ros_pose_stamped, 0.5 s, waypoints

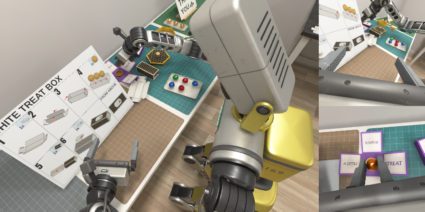R 597 -230 83, 59 -2 -81, -4 -100 0, 26. L 379 169 173, 29 -92 -25, -95 -30 2, 110. Base. Camera 163 343 721, 21 -52 -83, -93 -36 -2
right_pose: {position: {x: 0.5973, y: -0.2303, z: 0.0827}, orientation: {x: 0.951, y: -0.022, z: 0.308, w: 0.005}}
right_gripper: {position: 0.0256}
left_pose: {position: {x: 0.3789, y: 0.1693, z: 0.1726}, orientation: {x: 0.643, y: -0.462, z: 0.487, w: 0.368}}
left_gripper: {position: 0.1100}
base: {forward: 0.0000, left: 0.0000, turn_left: 0.000}

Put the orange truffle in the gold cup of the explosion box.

right_pose: {position: {x: 0.6075, y: -0.2216, z: 0.0475}, orientation: {x: 0.944, y: -0.107, z: 0.309, w: 0.033}}
right_gripper: {position: 0.0236}
left_pose: {position: {x: 0.3513, y: 0.1302, z: 0.1142}, orientation: {x: 0.624, y: -0.489, z: 0.480, w: 0.375}}
base: {forward: 0.0006, left: 0.0002, turn_left: 0.001}
